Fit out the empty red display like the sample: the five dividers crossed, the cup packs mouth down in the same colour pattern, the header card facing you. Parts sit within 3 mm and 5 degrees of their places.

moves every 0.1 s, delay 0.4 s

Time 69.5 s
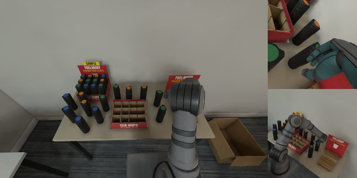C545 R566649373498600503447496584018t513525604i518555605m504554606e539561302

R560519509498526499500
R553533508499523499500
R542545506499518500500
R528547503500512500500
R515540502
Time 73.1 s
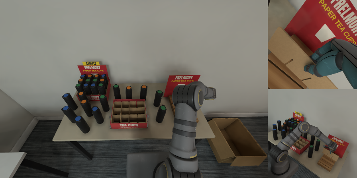C545 R600650378500600500494500600000t513534604i517545605m504544605e547571312

R447473492500475501500
R446485492500474501500
R445492492500474501500
R445497491500474501500
R445499491500474501500
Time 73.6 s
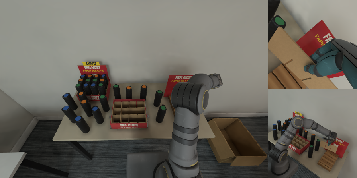C545 R585632376500600500471500596000t513534604i517545605m504544605e541560302

R445501491500474501500
R445501492500474501500
R445501492500474501500
R445501492500474501500
R445501491501474501500t502516494m500492496
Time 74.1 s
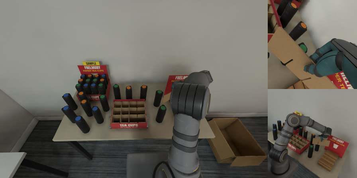C545 R563631372499600500440499580000t513534604i517545605m504544605e537556295

R445501492501474501500
R446500492501474501500
R446501492500474501500
R445503492500474501500
R446507491500474501500
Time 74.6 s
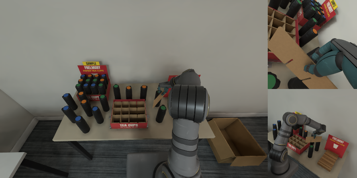C545 R539631368498600501414498550000t513534604i517545605m503544605e534555293

R446517491500474501500
R448528492500475501500
R455543494500479501500
R466553495500483501500
R479551496t500516493
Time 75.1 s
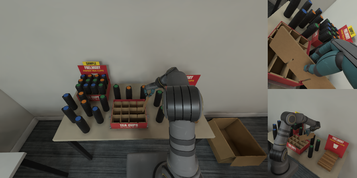C545 R517634365497600500401497517000t513534605i517545605m503543605e530556294

R489540498
R496525499
R500512500500499500500
R500504500
hold
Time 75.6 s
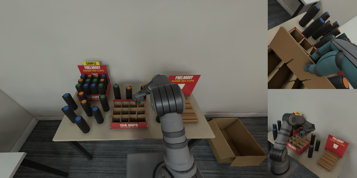C545 R506652363496600499400496498000t513534604i517545605m503543605e524563302

hold
hold
R502501500500496500500
R502502500500493500500
R503503500500490500500
R502504500499489500500
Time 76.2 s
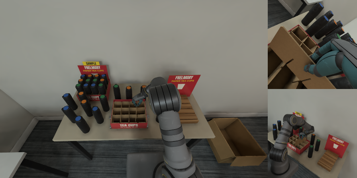C545 R506654363496600499400496498000t513534604i517545605m503543605e524564304

R502506500
R501509500
R501512500500498500500
R501514500
R501511500
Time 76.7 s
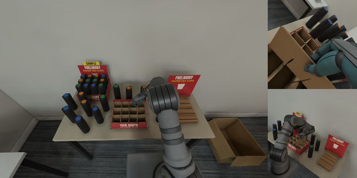C545 R506656363497600498401496486000t513534604i517545605m503543605e524567306

hold
Rt500515494
hold
hold
R500505500
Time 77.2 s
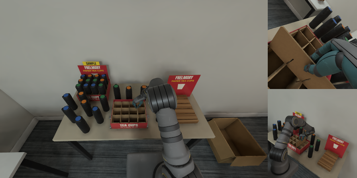C545 R507660363497600498401497484000t513534604i517545605m503543605e523569308

R500512500
R501524500
R501533500
R501536500
R501533500
R501526500
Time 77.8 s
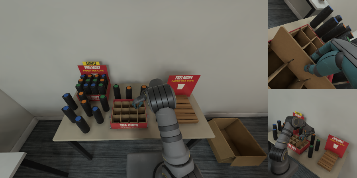C545 R506665363497600498401497484000t513534604i517545605m503543605e523571310

R501519500t499511496i500494498m500494497
Rt500504499i500498499m500498499
Rt500499500i500501500m500501500
Rt500499500i500501500
Rt500498500i500502500m500502500
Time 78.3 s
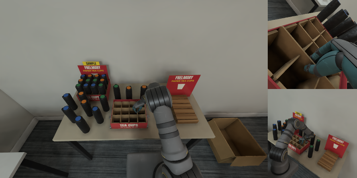C545 R507676363497600498401496484000t513534604i517545605m503543605e523577314

Rt500498500i500502500m500503500
Rt500494500i500506500m500507500
R500500500t500493500i500507500m500509500
hold
Ri501503500
hold
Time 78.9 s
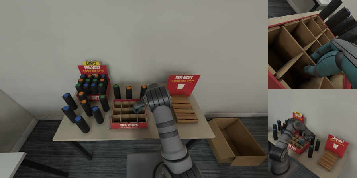C545 R507677363497600498401497484004t512531605i517548605m503547605e523578315

hold
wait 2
R501492500t500495500i500505500m501505500
R501482500t500489500i500511500m501510500
R499465500500501500500t500484500i500516500m500515500
R495453499500502500500t500486500i500513500m500513500
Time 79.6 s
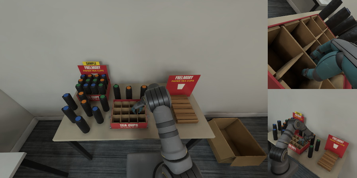C545 R506677363497600498401497484018t512524605i518554605m503555605e523578315

R481449498500507500500
R465454495500513499500
R450464493500519499500
R441472492500522499500
R437477492500524500500
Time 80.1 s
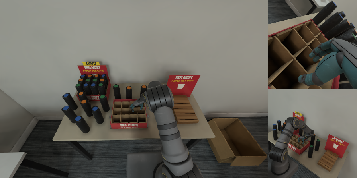C545 R505664363497600499401497487050t512508605i518571605m503571605e523571309

R435479492500524500500
R435480491500524500500
R435480491500524499500
R435481491500524499500
R435480492500524500500
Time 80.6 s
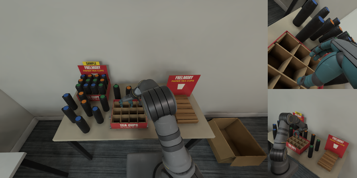C545 R482653360498600499401498516053t512507605i518571605m504572605e517561296

R434480492500525500500
R435481492501525500500
R437487492501524500500
R442495493501522500500
R457506495501516500500
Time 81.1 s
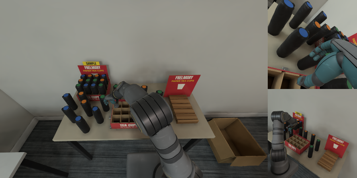C545 R454644357500600499413500550053t512507605i518571605m504572605e509559286

R474513497
R489512499500504501500
R497507500500502501500
hold
R501501500
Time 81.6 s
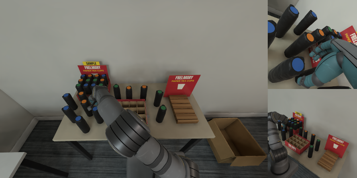C545 R436645354501600500427501568053t512507605i518571605m504572605e496566278

hold
hold
hold
hold
hold
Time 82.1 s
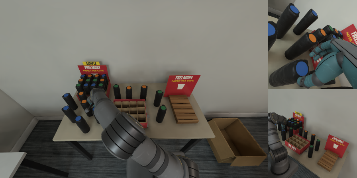C545 R435646354500600500428500569053t512507605i518571605m504572605e495567278

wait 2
R501504500
R501510500
R501519500
R500525499t500502500i500497500m500497500
R500526499t500504500i500495500m500495500
R500522499t500504500i500495500m500495500
R501514500t500504500i500495500m500495500
Rt500504500i500495500m500495500
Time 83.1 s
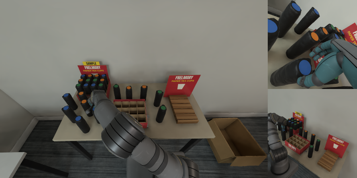C545 R435652354500600500428500569051t512507605i518570605m504571605e494569279

Rt500504500i500495500m500495500
Rt500500499i500500501m499500500
Rt501507499i500497499m500499499
Rt501513498i500493499m500497499
Rt501517498i500490498m501495499
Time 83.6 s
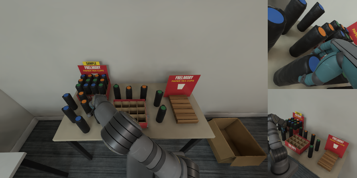C545 R435657354500600500428500569041t512511605i518564605m503564605e493570281

Rt501515498
R500498500t501516497i499488498m500493499
R500492500m500492499
R501483500
R503466501t501516497
R508453501
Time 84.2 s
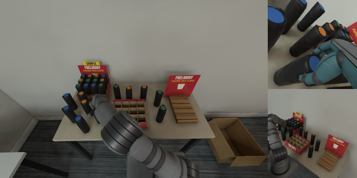C545 R435657354500600500428500569038t513514604i518563605m504564605e493570281

R520447502
R534450504
R547457509
R554464515
R556468524
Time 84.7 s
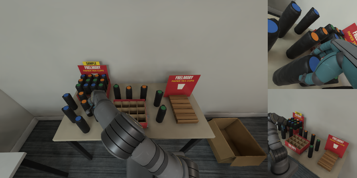C545 R437644354500600500428500569037t513513604i518562605m503563605e496566277

R553470533
R547471542
R541475547
R531494544
R522514535
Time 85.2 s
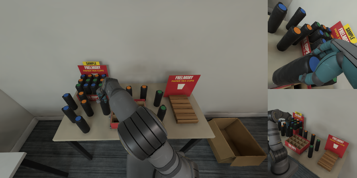C545 R458628362500600500428500569037t513513604i518562605m503563605e507557277

R513527522
R507527512
R503518505
hold
R501504500
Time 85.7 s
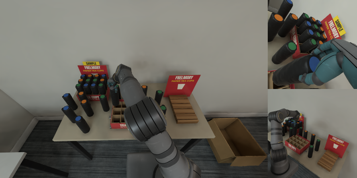C545 R468630376500600500428500569037t513513604i518562605m503563605e507561287

hold
hold
hold
R502501502
R502503504
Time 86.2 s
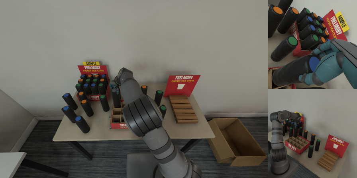C545 R468633377500600500428500569037t513513604i518562605m503563605e506562288

R502506504t500517497m501494498
R502509503
R502509501
R501509500
R501506500
hold
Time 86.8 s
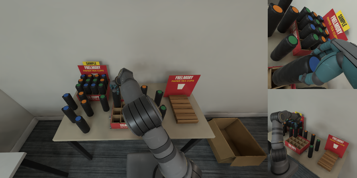C545 R468635378500600500428500569037t512513604i518562605m504563605e506563290

hold
hold
hold
R501505500
R500512499
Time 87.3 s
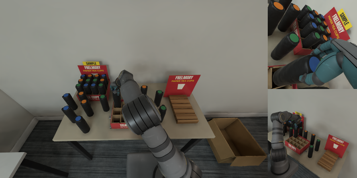C545 R468637378500600500428500569037t512513604i518562605m504563605e506564290

R500524499501500499500
R499534498
R499538498e498509511
R500537498
R500529499
R501521500t501513499i500492499m500495499
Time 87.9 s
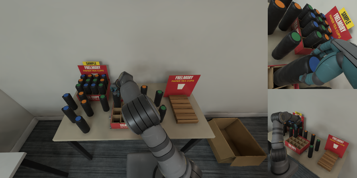C545 R468644378501600501428500569037t512513604i518562605m504563605e505565291

R501513500t500504500i500497500m500498500
R501506500t500499500i500501500m500501500
Ri500501500m500501500
Rt500499500i500502500m500502500
Rt500498500i500502500m500503500
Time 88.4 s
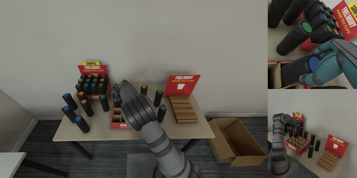C545 R468655377501600501428500569038t512513605i518562606m504563605e504568295

Rt500497500i500504500m500504500
hold
Rt500499500i500503500
Rt501500500
Rt501501500
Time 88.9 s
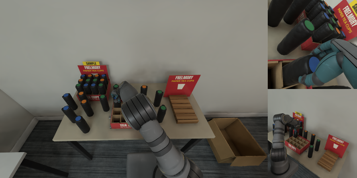C545 R468656377501600501428500569044t512510605i518566606m504567606e504569295

hold
Ri499501500
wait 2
R501494500t500498500i500503500m500503500
R501488500
R501475500i500502500
R501464500
R501456500
R501455500
